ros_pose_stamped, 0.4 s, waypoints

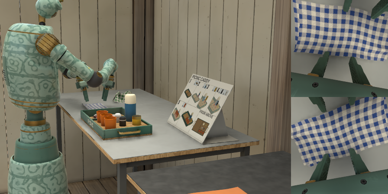R 430 -4 65, -21 2 -98, 11 99 0, 46. L 322 27 63, 19 -2 -98, -11 -99 0, 47. Base. Camera -256 -2447 556, 36 91 -19, 93 -37 0
right_pose: {position: {x: 0.4300, y: -0.0041, z: 0.0645}, orientation: {x: -0.054, y: -0.993, z: -0.007, w: 0.105}}
right_gripper: {position: 0.0462}
left_pose: {position: {x: 0.3225, y: 0.0266, z: 0.0627}, orientation: {x: 0.994, y: -0.057, z: 0.095, w: 0.004}}
left_gripper: {position: 0.0467}
base: {forward: 0.0000, left: 0.0000, turn_left: 0.000}

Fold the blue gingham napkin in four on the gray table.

right_pose: {position: {x: 0.4354, y: 0.0132, z: 0.0576}, orientation: {x: 0.009, y: -0.995, z: 0.000, w: 0.103}}
left_pose: {position: {x: 0.3265, y: 0.0096, z: 0.0562}, orientation: {x: 0.995, y: 0.004, z: 0.101, w: 0.001}}
base: {forward: 0.0000, left: 0.0001, turn_left: 0.000}
